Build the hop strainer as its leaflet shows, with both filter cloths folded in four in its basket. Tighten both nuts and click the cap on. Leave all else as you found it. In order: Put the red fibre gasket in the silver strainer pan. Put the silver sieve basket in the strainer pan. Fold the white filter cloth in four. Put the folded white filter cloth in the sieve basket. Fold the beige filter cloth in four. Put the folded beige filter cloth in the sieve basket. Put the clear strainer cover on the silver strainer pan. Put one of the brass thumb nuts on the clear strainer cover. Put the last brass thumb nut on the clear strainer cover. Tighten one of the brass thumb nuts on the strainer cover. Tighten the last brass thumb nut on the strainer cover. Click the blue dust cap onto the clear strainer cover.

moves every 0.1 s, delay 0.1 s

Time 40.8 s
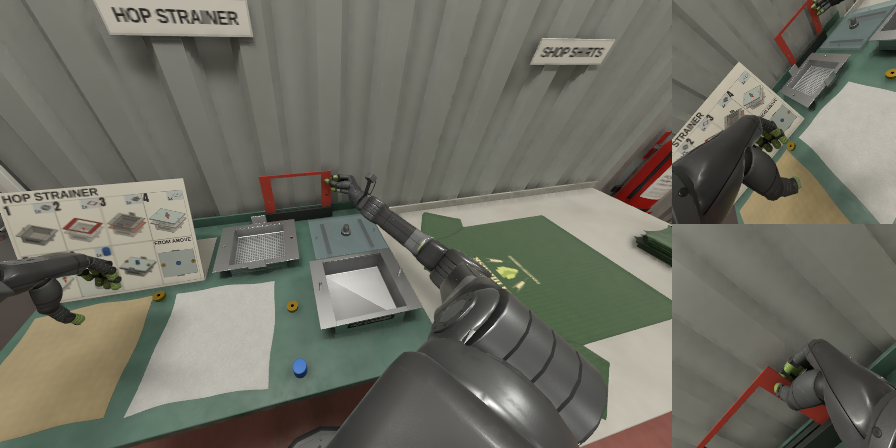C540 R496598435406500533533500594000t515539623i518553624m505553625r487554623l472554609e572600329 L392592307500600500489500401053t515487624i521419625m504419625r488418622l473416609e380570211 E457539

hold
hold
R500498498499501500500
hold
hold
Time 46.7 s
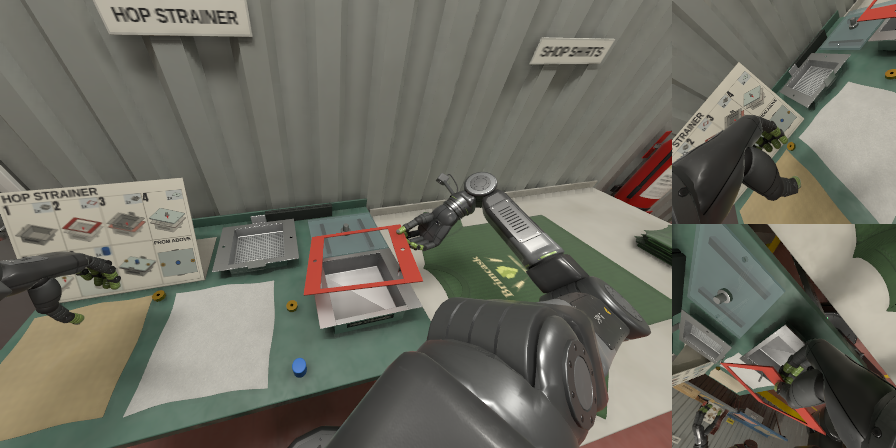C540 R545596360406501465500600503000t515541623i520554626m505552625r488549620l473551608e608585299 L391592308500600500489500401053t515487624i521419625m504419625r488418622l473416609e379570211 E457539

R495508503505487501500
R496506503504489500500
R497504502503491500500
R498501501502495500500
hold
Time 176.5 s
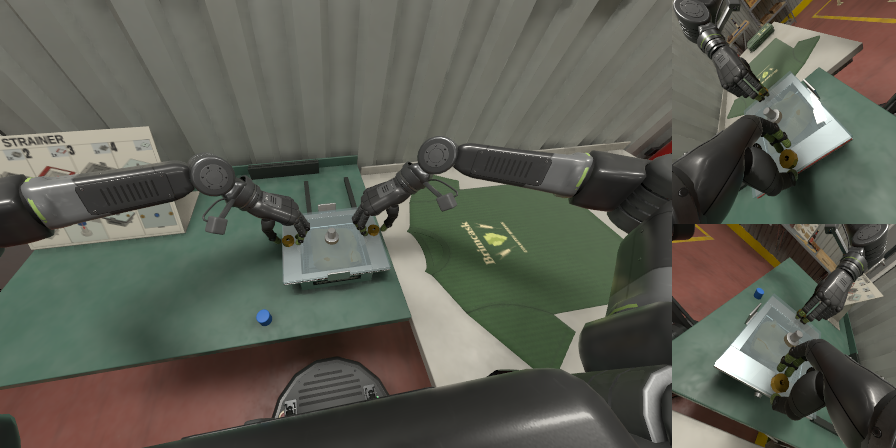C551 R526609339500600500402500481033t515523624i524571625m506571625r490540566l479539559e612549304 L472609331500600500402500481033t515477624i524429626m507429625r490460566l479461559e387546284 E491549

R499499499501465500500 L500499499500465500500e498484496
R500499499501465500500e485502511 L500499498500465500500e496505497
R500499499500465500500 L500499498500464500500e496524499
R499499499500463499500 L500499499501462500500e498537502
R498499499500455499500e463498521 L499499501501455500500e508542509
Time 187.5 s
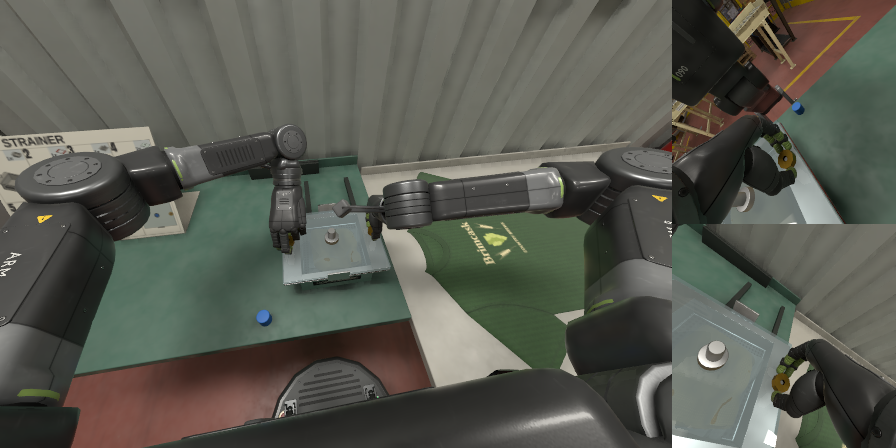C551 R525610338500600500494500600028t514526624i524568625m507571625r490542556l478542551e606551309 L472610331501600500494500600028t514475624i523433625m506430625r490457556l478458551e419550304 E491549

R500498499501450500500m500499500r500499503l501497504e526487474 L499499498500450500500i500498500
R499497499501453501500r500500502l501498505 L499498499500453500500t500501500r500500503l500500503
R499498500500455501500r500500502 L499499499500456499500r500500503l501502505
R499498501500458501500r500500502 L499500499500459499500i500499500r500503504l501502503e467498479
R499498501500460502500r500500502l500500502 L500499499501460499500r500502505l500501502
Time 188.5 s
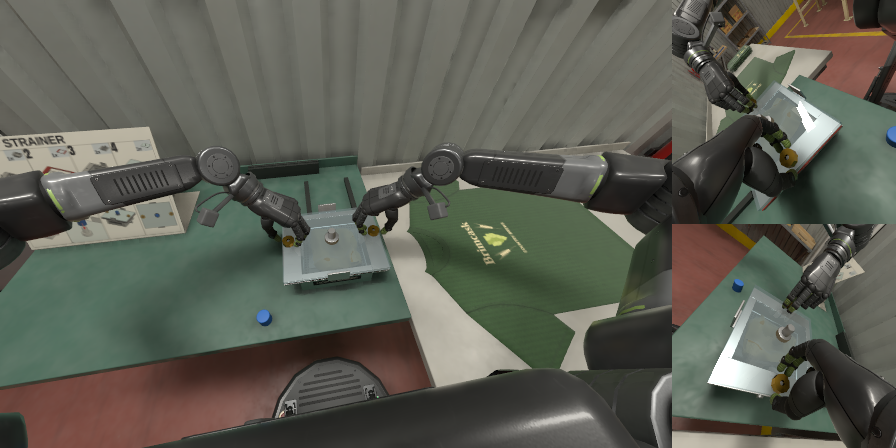C550 R526610339500600500400500504033t515523624i524571625m507571625r490541565l479539560e615547301 L472610331499600501400499503032t514477624i524429625m506429625r490460565l478460558e390547286 E491549

R499499499500465500500 L500498499501466499500e497470492
R499500498500467500500 L500500498500467499500l500501501
R500499499500468500500e478504517 L500499498500468500500e503479497
R500498499501469500500 L501498498500469500500e499501499
R500499499501469500500 L501499499500468500500e495520500
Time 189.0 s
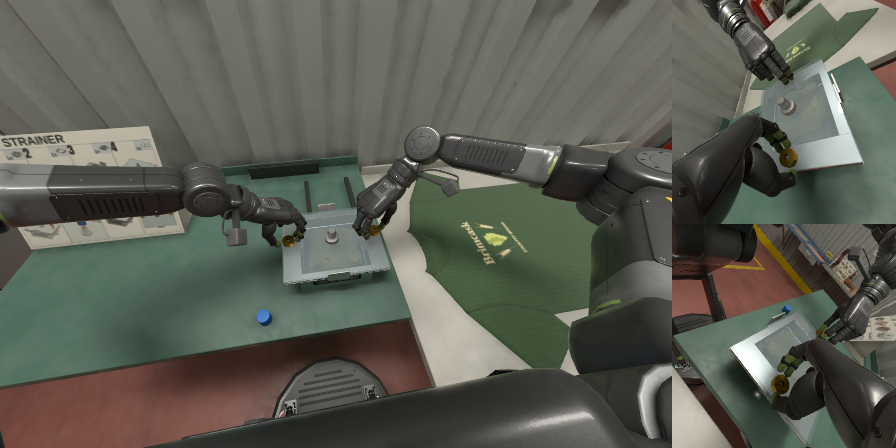C551 R526610338500600500415500447033t515523624i524571625m507571625r490540566l479539560e605550309 L472610331499600500415500447032t514477624i524429625m506429625r490460566l478461559e388534282 E491549

R499500499500469500500 L500500500500468500500
R499500499500462499500e469501518 L499499500500462500500e501541506
R500498499501452499500 L500497500501452500500
R500499499501445500500t500505500i500496500m500495500e456496521 L499499499501443500500t501497500i500504500m500505500
R500500499500443500500 L501499500501442500500
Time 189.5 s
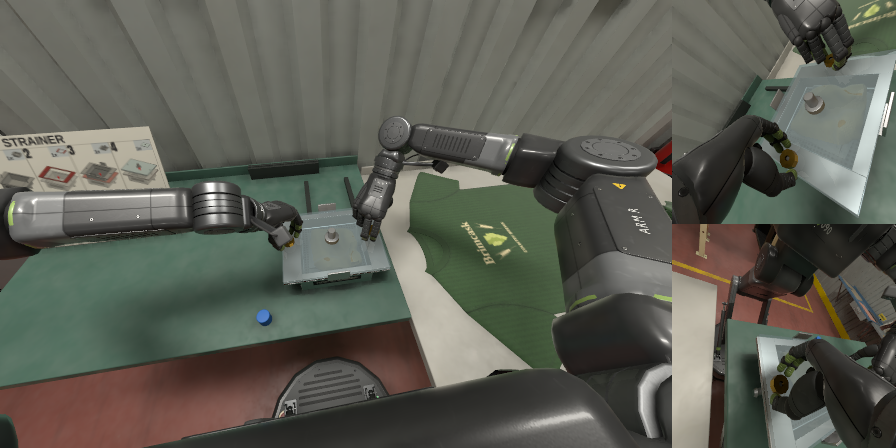C550 R526610339500600500462500408033t515523624i524571625m507571625r490540566l479539560e592551318 L472610331499600499461499408032t514477624i524429625m506429625r490460566l478461560e388548284 E491549

R501500499500448499500t500505500m500495500e466495512 L501499499500448500500i500504500m500505500
R500499499500458499500t500499500i500496500m500496500e473488508 L501499499500458501500t500500501i500504500m500504500
R499499498501472499500m500497500 L501499498500472501500t500501500i500499500m501500500
R499499498t499507499i500499500m500497499e492492502 L500500498500486501500t501491498i500503499m500503498r500500499l501500499
R500499499500496500500t501519495i499495498m499493497r500501498l500500498e496495501 Lt502477493i499510497m500510496r500500497l501500497
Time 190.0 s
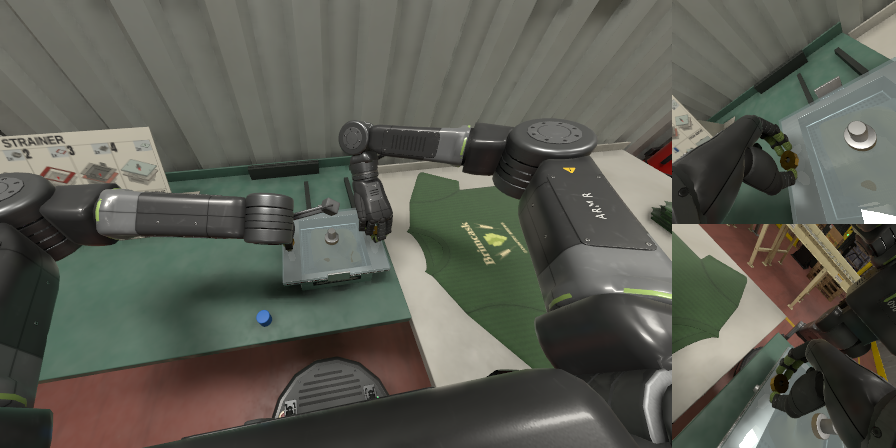C551 R526610338500600500537500407026t516524625i524565625m507565625r490540566l479539560e577547323 L472610331500600500537500407026t514476624i524435625m506435625r490460566l478461560e403552296 E491549

Rt501520495i499494498r500500497l501500497e499498500 Lt503476493i499511497m499511496
R500499499500500500500t502519494i499493498m499493497 Lr500500497
Rt502520494i499492498m500492497r500500497l501501497 Lt503475492i498511497m499510496r500500497l501499497
R500499498500502500500t502523492i499491497m500490496r500500497 L500499499500501500500t504470489i498513496m499512495
R500499498500512500500t503525491i499489497m500489495l501500498 L500499500500511500500t504469487i498514495m500513494r500500497
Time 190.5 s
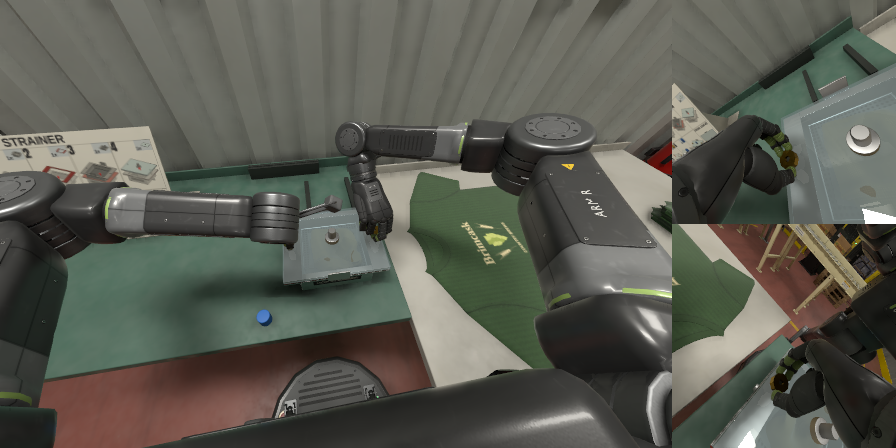C551 R526610339500600500541500409021t515528624i523565625m506563625r490540563l479539557e576546323 L472610330500600500540500408020t514473624i524436625m506438624r490460562l479461556e404552297 E491549

R501499498500524500500t503527490r500500497l500500498 L500499500500523500500t505468488i498515495m500514494r500500497l500500498
R501499499500538500500t503526491l500500498e522502493 L500499500500538500500t504471489i498514495m500513495l500500498e469493479
R501499499500549500500t503524492i498491497m499491496r500501497l500500498 L500499500500549500500t503473491i498512497m499511496r500499497l500500498
R501499499500554500500t503522493i498492498l500501498 L501499499500554500500t503476492i498510497m499509496l500499498
R501499499500555500500t503518494i498493498m500493497r500501498e542501481 L501500499500555500500t502480494i498508497m500507497e470486473
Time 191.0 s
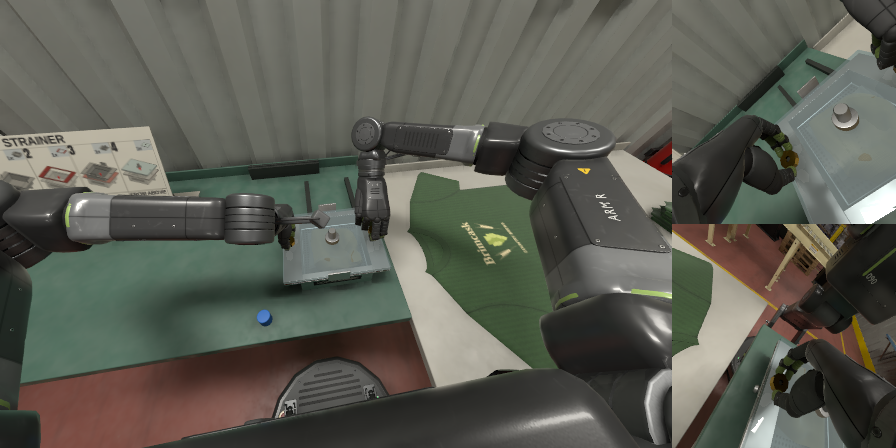C551 R526610339500600500497500400020t514528624i524564625m506563624r490540559l479540553e584547321 L472610331499600499497499400020t515473624i524437625m506439624r490460558l479460553e394550290 E491549

R501499499500551500500t503517495i499494498 L501500499500551499500t501484496i499508498m500506498r500499499
R501499499500546500500m500494498r499501499l500501499 L501500499500544499500t500485496i499507498m500505498l500499499e489483488
R501499499500541501500t503516495e532498480 L501500498500540499500t500486496r500499499e496478496
R501499499500539501500t503517495m500493497r499501499l500501499e519497488 L500500499500538499500m500505498r499499499e503478500
R501498499500537501500t503518495i499492498m500492497r500502499 L500499499500536499500t500484496i499508498m500507498r499498499
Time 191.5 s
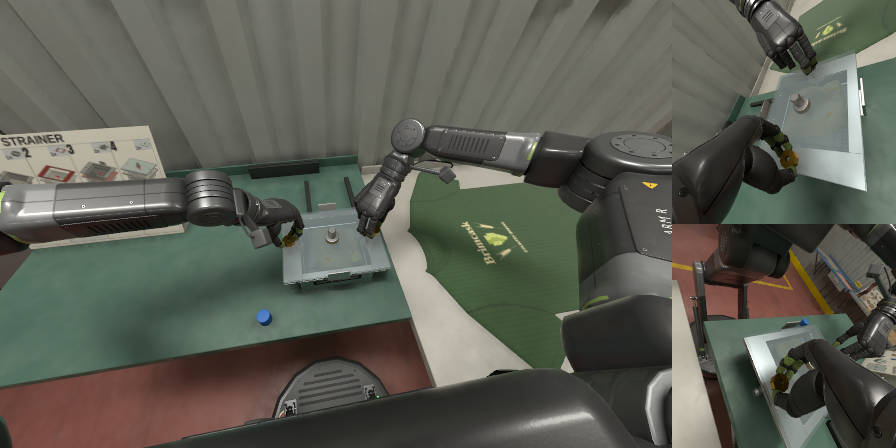C551 R526609339501600501426501433021t515528624i523565625m506563625r490542557l478541551e601547312 L472609331499600500425499433020t515472624i524436625m506438625r490459556l478458551e386542282 E491549

R501499499500537501500t503520493i499491497m500491496 L500500499500535499500t501481494i499510497m500508497
R502499499500537501500t503521493i499490497m500490496 L500500499500535500500t501480494m500509497
R501499499500538500500e520487482 L501500499500538500500t500480494
R502499499500540499500t504521493 L501499498500540500500t500481494m500508497
R502499499500540500500e513479485 L500499498500540500500e518515517
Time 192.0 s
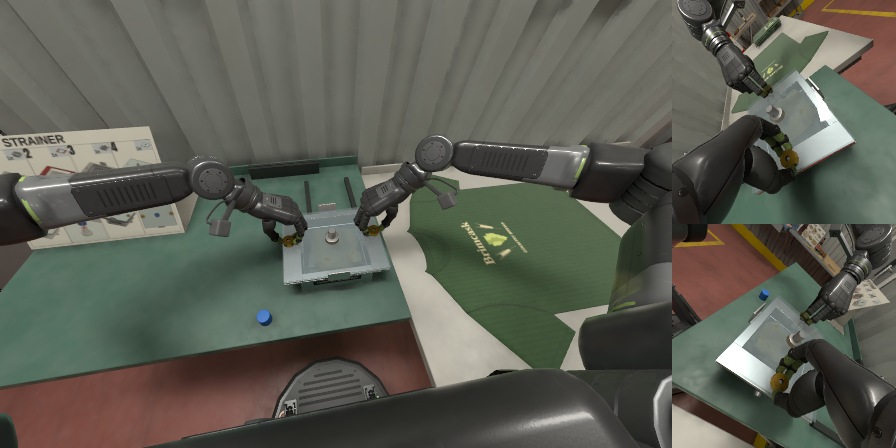C551 R526610339500600500401500488020t515529624i524565625m507564625r490543556l478542551e612544304 L472610331499600500401500487020t515472624i524436625m506438625r490457556l478458551e388546285 E491549

R502499498500539500500 L500500498500539500500t500484495i498509497m500507497
R501499497500537500500e506490492 L500500498500537500500t500488497i499507498m500505498
R501499497500536500500e506503494 L500499499500535500500
R501499497500536500500e505517496 L500499499500536500500t500487497e528503519
R501499497500540500500 L500500498501539500500m500506498
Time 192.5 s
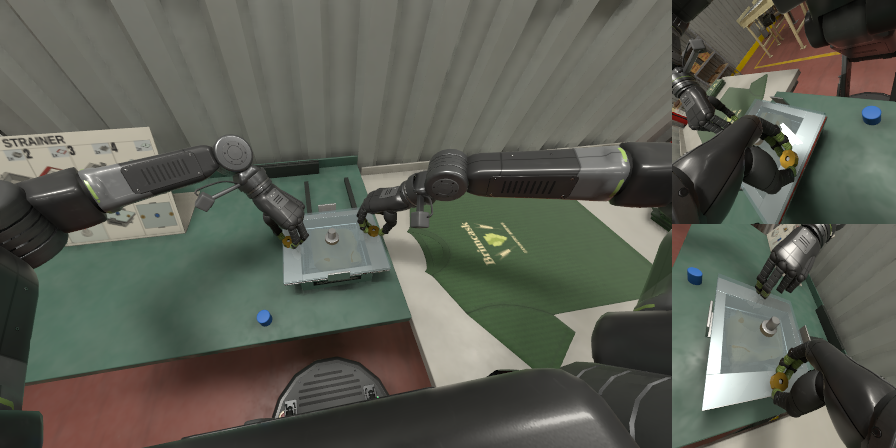C551 R526610339501600500413501549020t516529624i524566625m507564625r490543556l478542551e616539298 L473610331501600500413500549021t515473624i524436625m506437625r490457556l478458551e398552293 E491549

R500499497500544500500e496532507 L500499498501543500500t500486496
R500499498501549500500t502519494i498488497e488537515 L500500498500547501500t500487497
R500499498500553500500 L500500499500552501500t501485496e544497520
R500499498500551500500t501510497i499494498m499494498 L499500499500550501500t500493498i499504499m500503499
R500499498500542499500t499500500i500500499m500500501 L499499499500541500500t499500500i500499500m500499500
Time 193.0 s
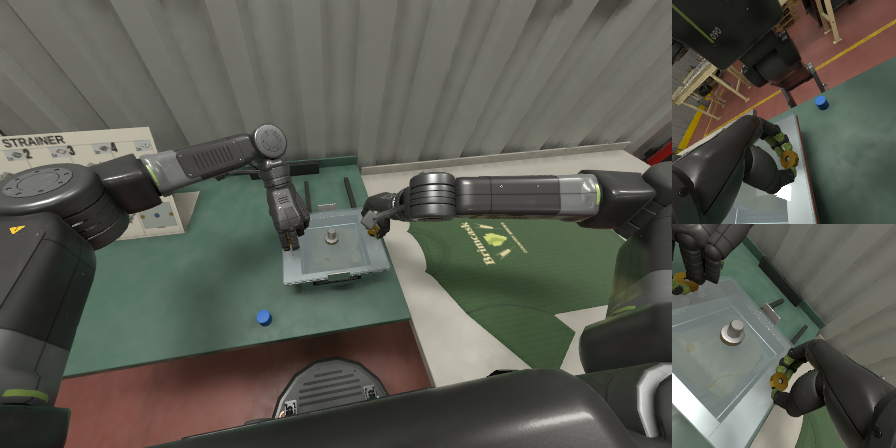C551 R526610339500600499469501595020t516530624i524566625m507564625r490543556l478542551e612552303 L473610330501600500469500595021t514473624i524436625m506438625r490457556l478458551e415552302 E491549

R500499498500528499500t500499500i500501500m500501500 L499500499500528500500t500501500m500499500
R500499499500515499500t500499500i500502500m500502500 L499499499501515500500t500502500i500498500m500498500
R499499499500500499500t500498499i500502500m500502499 L499499499501500501500t500502500i500498500m500498500e500497500
R499499499500485500500t500498500i500503500m500503500 L499499499501484501500t500503500i500497500m500497500e492498498
R499499499500469500500t500497500i500503500m500504500 L499499499500469500500t500503500i500497500m500496500
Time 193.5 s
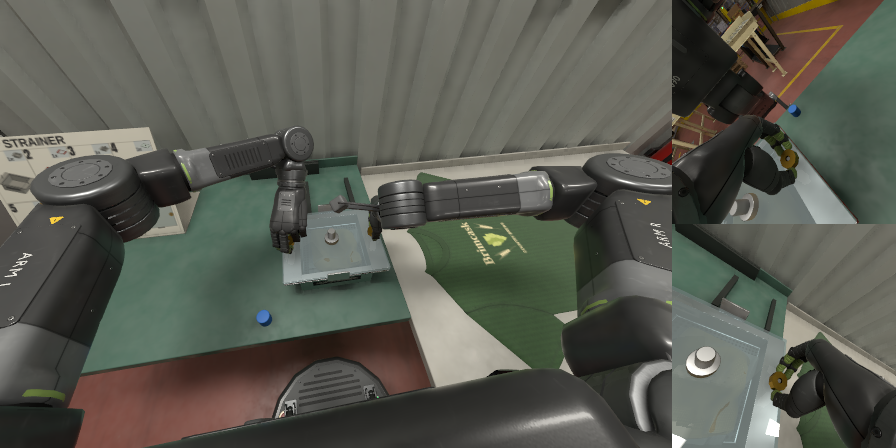C551 R527610339500600499510501599025t516527624i525568625m507566625r490543556l478542551e603554311 L473610330501600500510500600025t514475624i524433625m506435625r490457556l478458551e423551305 E491549

R500498499500456500500t500497500i499501500m500504500r500499502l500499501 L499499499500456500500m500495500r500501502l500501501e470504489
R499498499501450500500t500497500r500498506l501498505e534492470 L499500499500450500500i500498500r500502504l500502504
R499498499501450501500r500499504l500499504e527487474 L499499499500450499500r501503505l501502506
R499498499500454501500l500499503 L499498498500454499500r500501506l500500504
R499498500500456501500r500500502l500500502 L499498499500457499500l500500502e464497479
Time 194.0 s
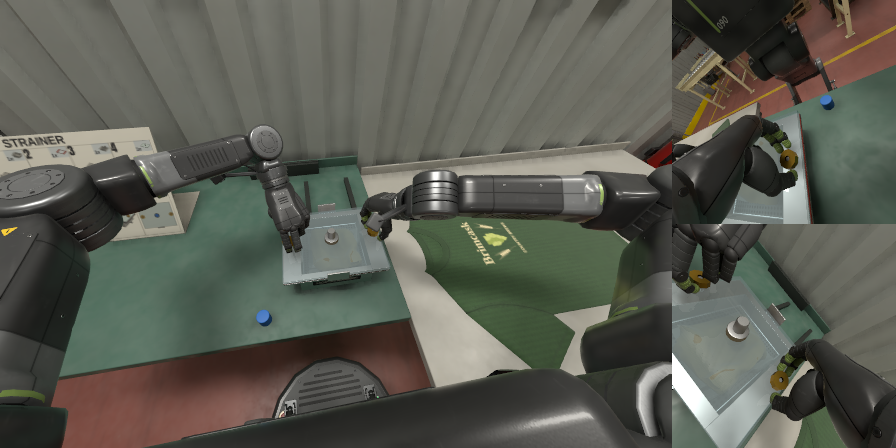C551 R527610338501600499446501584032t516523624i524571625m507571625r490542560l478540554e615550300 L472610331500600500445500583033t514478624i524430625m506429625r490459559l478460554e409552300 E491549

R499498500500458502500 L499499499500458499500t501500500r500500504l500500502
R499498500500459502500 L499499499501460499500r500500502
R499498500500459501500r500500502l501500501 L499499499501459500500r500500502e473491479
R499498499501458500500r500499501 L500498499501458500500r500500502l501500502
R499499499500457500500r500500502l500500501 L500499499500458499500e479480481
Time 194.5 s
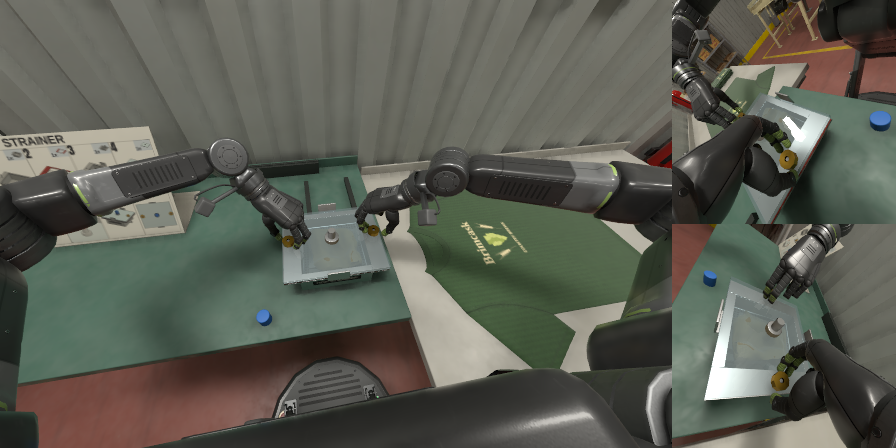C551 R527610339501600499404501528033t516523624i524571625m507571625r490542562l478540557e617548298 L472610331499600500404499527033t515478624i524429625m506429625r490459565l478460558e393550290 E491549

R499500499500460501500r500500502l500500502e482507518 L499499498500461499500
R499499499500464501500i500500501r500500502 L499499498500464499500l500501501
R499497499501467501500 L500497499500466500500
R500500498500468500500r500499501l500499501 L500500498500468500500
R499499499500467500500t499500501 L500499499500468500500e501486498
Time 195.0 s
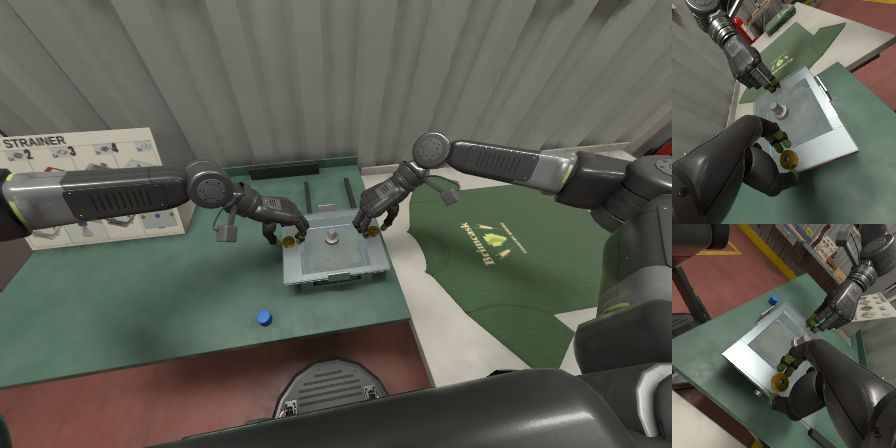C550 R527610339500600500406500465033t516523624i524571626m507571625r490541565l478540559e610551306 L472610331500600500407500463033t515478624i524429625m506429625r490460566l479461560e387539283 E491549

R499499499500467499500e475500519 L500499498500468500500e497508499
R499500499500468499500l501500500e484498511 L500500499500467500500e495527500
R499499499501466499500 L500499500501465500500e497538503
R499499499500458499500 L499499500501457500500e505540509
R499498499500448499500t500504500i500496500m500499501 L500498500500447500500t500498500i500502500m500502500
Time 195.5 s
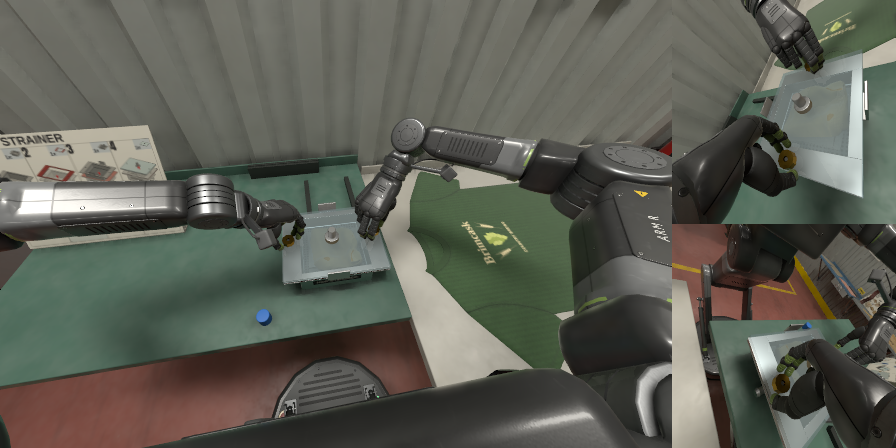C551 R527609338500600500439500421033t515523625i524570626m507571625r490541566l479539559e599551314 L473609330499600500439499421033t515478624i524429625m506429625r490460566l478461560e386543283 E491549

R500500499500443500500t500506500i500493500m500496501 L500499500500443500500t500495500i500504500m500505500
R500500499500444500500t500506499m500495500e460496516 L501499500500444500500i500504500
R500499499500452499500t500501500m500494500e468487511 L501499499501452501500t500496500i500504500m500505500
R499499498501464499500t500506499i500497499m499498499e474479508 L501498499500463501500t501500500i499500500m500501500
R500499498501478499500t501515496i499492497m499495498r500500498l500500498 L500499499500478501500t501491498i499503499m500503498r500500499l501500499
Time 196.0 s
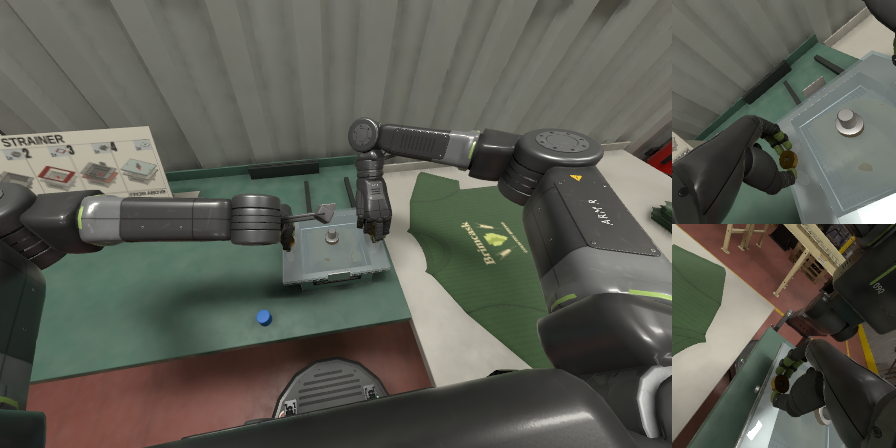C551 R526610338500600500522500402025t515526625i524565626m507566626r490541566l479539559e580550322 L473610330501600500522500403026t514475624i524433625m506434625r490460566l478461560e400554294 E491549

Rt501521494i499491497m499494497r500500497 Lt502478493i499509497m499509495r500500497l501500498
Rt500521493m500493497l501500497 L499500498500498501500t504466487i498516495m499516493l501500497
Rt500522493i498492497m500493497r500500497 Lt504465485i498515495m499517493r500500497
Ri498491497r500500497l501501497 Li498515495m500517493r500500497l501500497
R500499498500505500500 L499499499500505501500r500500497
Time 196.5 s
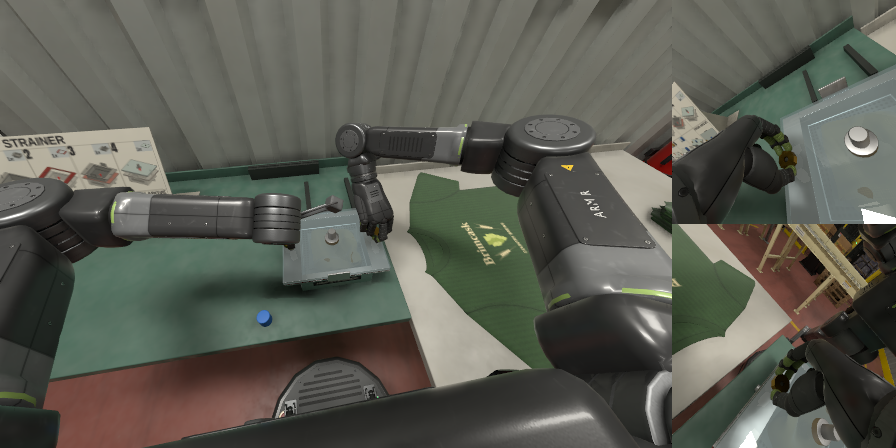C551 R526610339500600500541500409020t516528624i524562625m506565624r490540563l479539557e576547323 L473610330500600500541500409020t515471624i523437624m506435624r490460564l479461557e405555297 E491549

R499499498500514500500t499520493r500500497l500500498 L499499499500514500500t503469487i498513495r500500497l501499498
R499499498500527500500i499492498l500500498e514502496 L499499499500526500500t502473489i498511496m499515494r500500497l500500498
R499499497500539500500 L499499499500538500500t501476491i498510497m498513495l500500498
R499499497500549500500t500519494r500501497l500501498e531502489 L499499498500548500500t500480493i499507498m499510496r500499497l500500498e465491473
R499499498500554500500 L499500498500554500500t500479493i499508498m499511496l500499498
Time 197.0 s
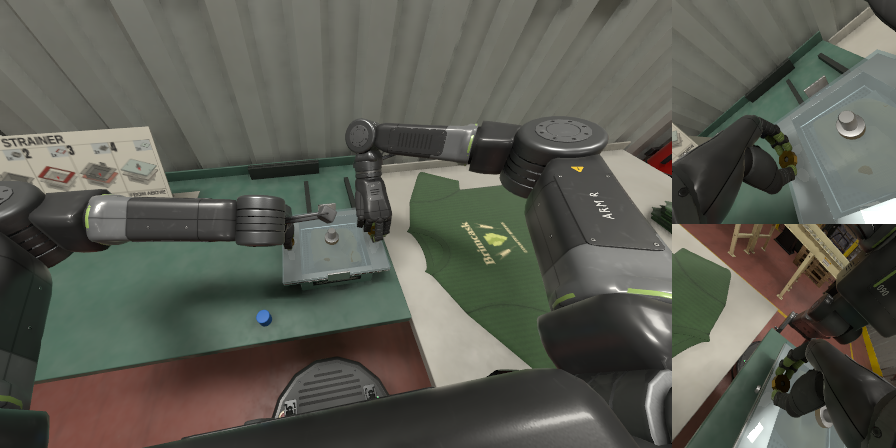C551 R526610339501600500512500401020t515528624i524562625m506565624r490540559l479540553e581547322 L472610330499600500512500401020t516471624i523437624m507436625r490460559l479461554e398553293 E491549

R499499498500554500500 L499500498500554500500t499480494m500510497
R499499498500551501500t501513497i499496499m500496499r499501499l500501499e540500480 L499500497499551499500t499481494r499499498l500499499e481480480
R499498499500548501500 L499500497499548499500e491463489
R499498499500543501500t501515496m500495498r499501499e521495488 L499500498500543499500t499483495i499507498r499499499l500499499e500463496
R499499499500539500500t501513497m500496499r500502499 L498500499500538499500r500498499
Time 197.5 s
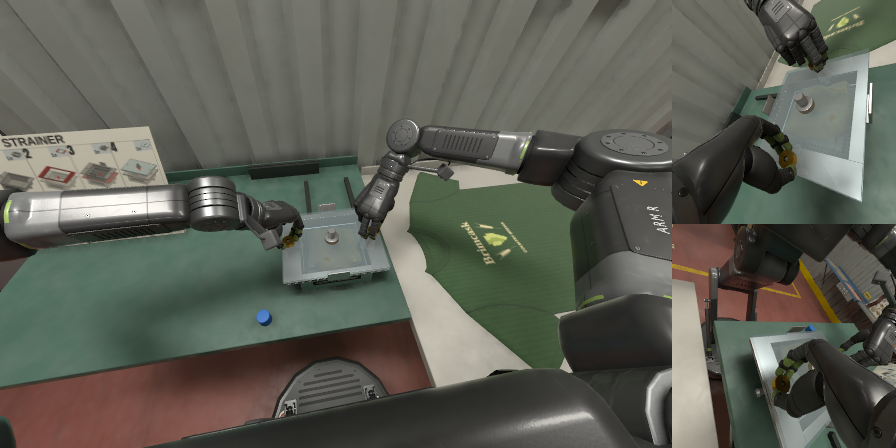C551 R526610338501600500432501426021t514528624i524562625m506565625r490542556l478541551e599547314 L472610330499600499433499426020t516471624i524436625m506435625r490458556l479460551e386544282 E491549

R499499499501536500500t501512497 L498500499500536499500i499508498m500511496l500499500e502500503
R499499499501537500500t501511497i499496499 L498500499500538499500
R499499500501540500500t502511497m500495498 L498500499500541500500
R499499500500541501500 L498500498499542500500
R500499500500539501500e515486483 L499500498499540500500t499484495i498507498m499510496e517518517
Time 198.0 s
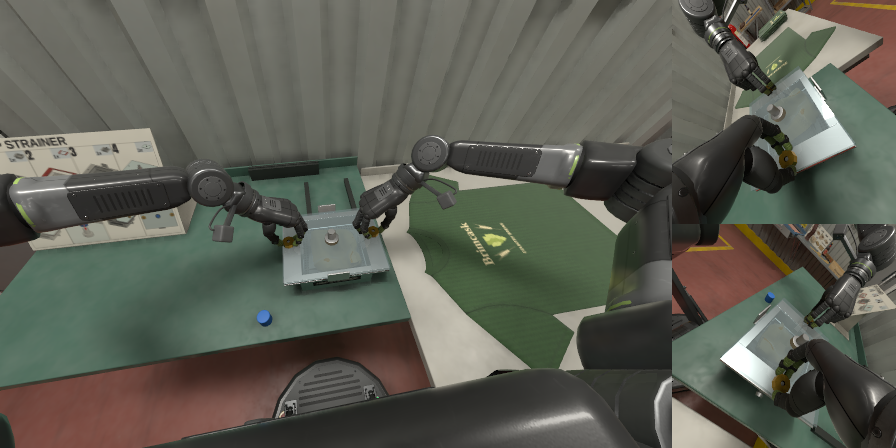C550 R526611339501600499401501483021t514528624i524563625m506566625r490543556l478541551e611545305 L472611331499600501402500482020t515471624i524436625m507435625r490457556l478458551e387545284 E491549

R500499500500536500500i499495498 L499500499499537499500
R500499499500535499500t501513497i499494498m499494498 L498500499500535500500
R499499499500535499500t501515495i499492497m499492497e503497495 L498500499500535500500e523507518
R499499499500535500500t501515496i499492498e506511496 L499500499500535501500
R500499499500536500500t501514496i499493498m500493497 L499500499499536500500t500483494i499508497m500512495
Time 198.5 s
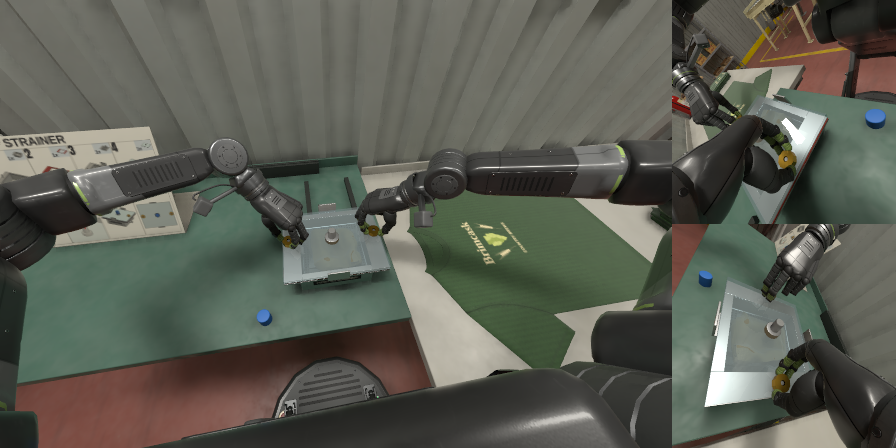C550 R526610338501600499410501543021t515529624i524563625m506566625r490543556l478541551e615538299 L472610330500600501409500543020t515471624i523436625m506434625r490457556l478458551e396551292 E491549

R500499499500540500500e498531505 L499500499500540501500e533502520
R500499500500547499500t502516495i498491497m500491497 L498500500500546501500t500481494i499509497
R500499500500551500500t502519494i498490497m500490496 L499499500500550501500t500480493e543497521
R500499500500552499500t502518494 L499499500500551500500t500486496i499506498m500509497
R500499500500545499500t500508498i499495499m500496499 L499499500500545500500t500494499i500502500m500504499
